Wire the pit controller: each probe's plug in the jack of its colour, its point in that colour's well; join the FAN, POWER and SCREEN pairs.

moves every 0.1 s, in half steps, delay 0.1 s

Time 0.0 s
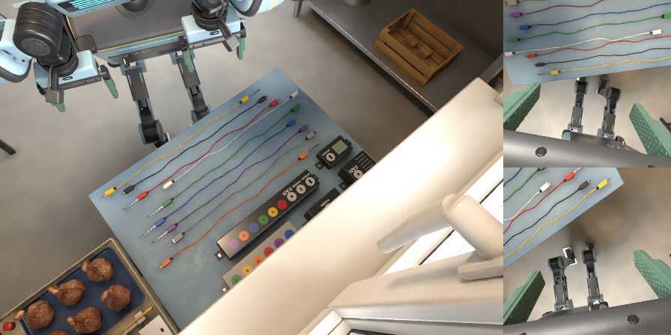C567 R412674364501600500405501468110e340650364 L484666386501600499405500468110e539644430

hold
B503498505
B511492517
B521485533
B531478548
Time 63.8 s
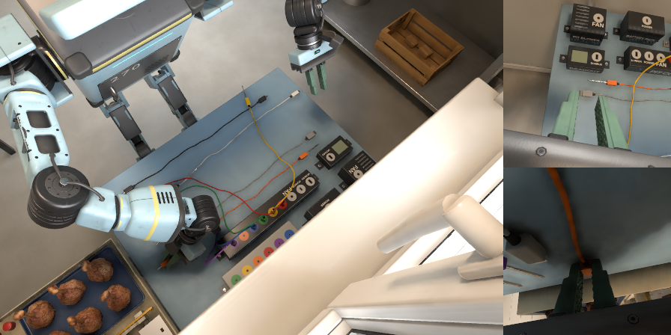C567 R449746282449576459563500422012e412664302 L553701392532582452417500444022e547660495

R500492500502504494500
R502474501502510481500
R506452502504518467500
R511434506507524454500
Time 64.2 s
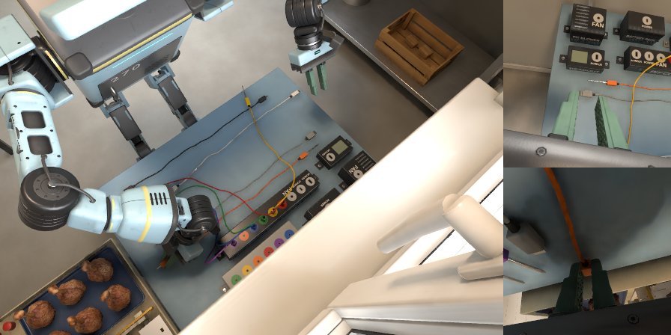C567 R450738283460585465554491417012e406660300 L553701392532582452417500444022e547660495

R521422507507530444500e414452479
R534420512508534440500e418460487
R553428518509534435500e430474491
R568440525509534435500
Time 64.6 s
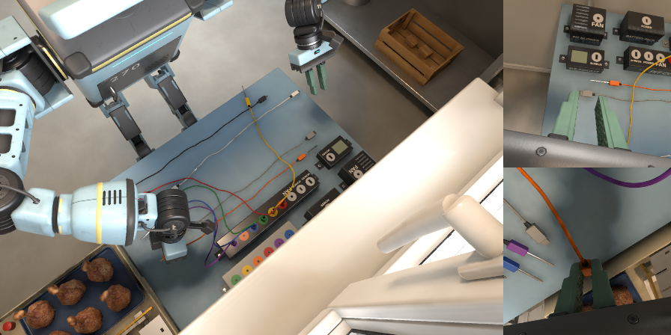C567 R457724285492597475528479407012e388651296 L553701392532582452417500444022e547660495

R584444527508534434500
R595454532509534435500
R601456534509534435500e494508498
R604456534508534434500e504510498
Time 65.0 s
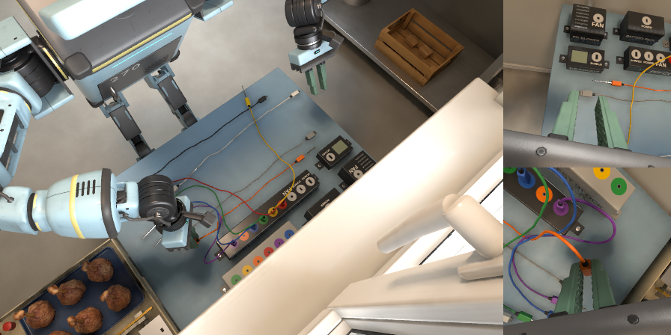C567 R480711293538590478488481403012e383652296 L553701392532582452417500444022e547660495

R600458533508534434500e513518497
R594464531508534434500e518530497 Le500498500
R580496522507528444500e525546498
R557548513505516465500
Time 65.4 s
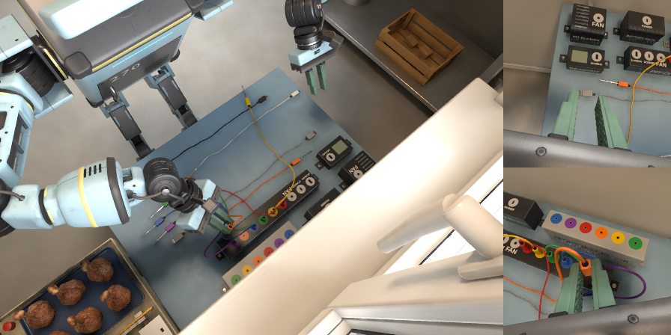C567 R499708299567568470461498408012e388658295 L553701392532582452417500444022e547660495

R534578502503506484500
R515586497
R504572498e513542503
R500556500e510530503
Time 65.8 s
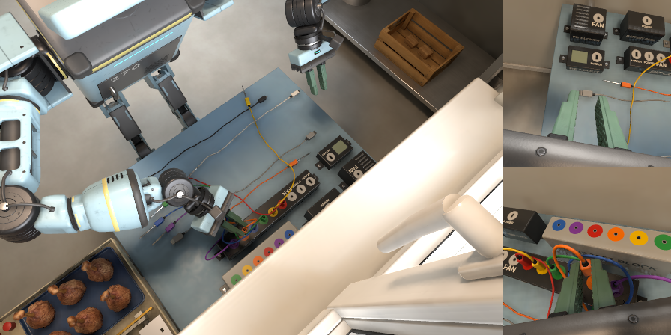C567 R502723298569566470460501408012e391671295 L553701392532582452417500444022e547660495

R500536500e506520502
R500518500
R500506500
hold
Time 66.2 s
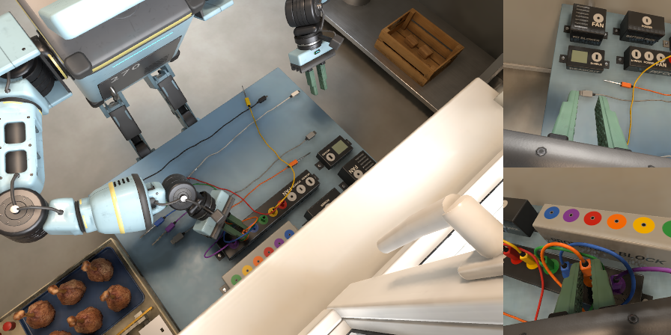C567 R502728298569566470460500408012e392673296 L553701392532582452417500444022e547660495

hold
hold
R497508500
R496514502
R499518502
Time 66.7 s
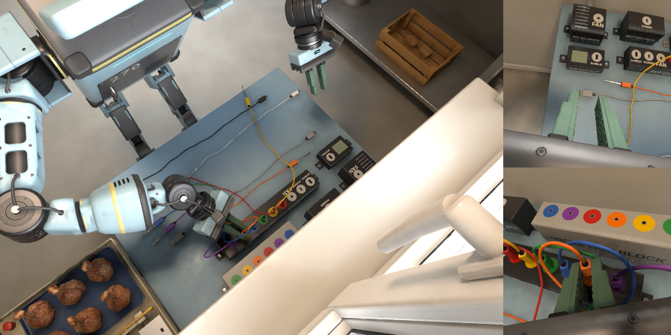C567 R502729298569566470460500408012e392675296 L553701392532582452417500444022e547660495

R500518500
R500522500
R499528502
R499534502
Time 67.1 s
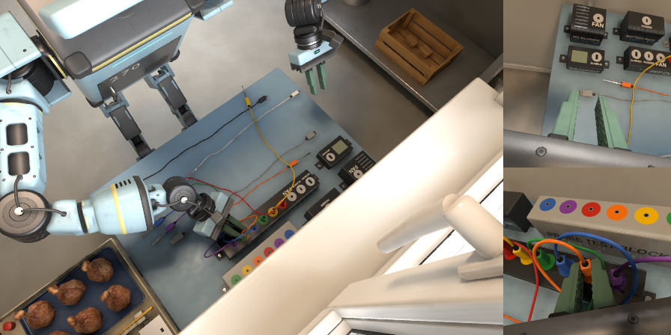C567 R502732299570564469460500408012e392677296 L553701392532582452417500444022e547660495

R500540500
R500538500
hold
R498524499503502505500e507498501
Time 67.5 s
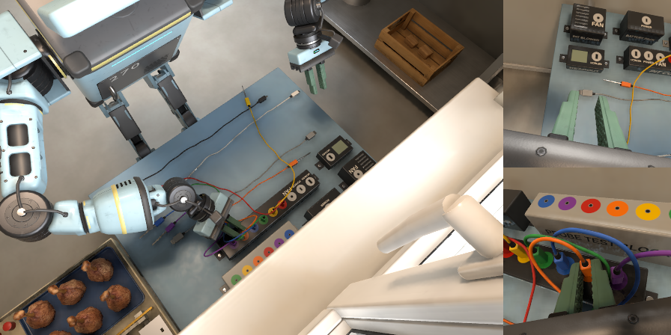C567 R502734299571563469460499408012e392679296 L553701392532582452417500444022e547660495

R498514499
R500506500
R500498500
R500496500
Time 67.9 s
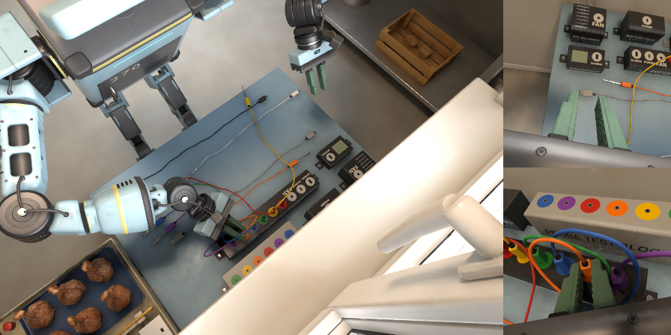C567 R502734299569565469459500409012e392678296 L553701392532582452417500444022e547660495

hold
hold
R497496500500500500510
hold
hold
